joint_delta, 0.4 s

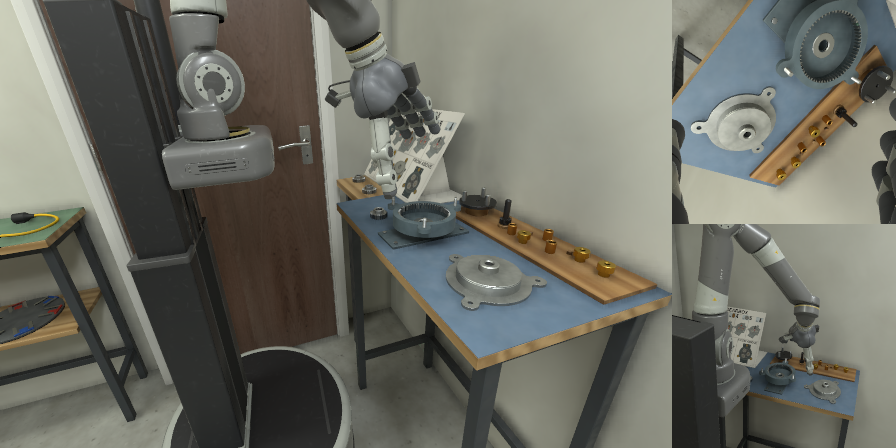R joints -16 4 -62 139 -121 -45 61, 407 -191 234, 41 16 -90, 60 70 40, 152, tips 0 -92 176, 30 90 178, 0 90 178, -30 90 178. Torso joints 860. Camera 176 -758 372, 15 90 -41, 98 -19 -7

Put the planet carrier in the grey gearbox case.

R413503445493445472575500t500500500i500500500m500500500r500500500 T501
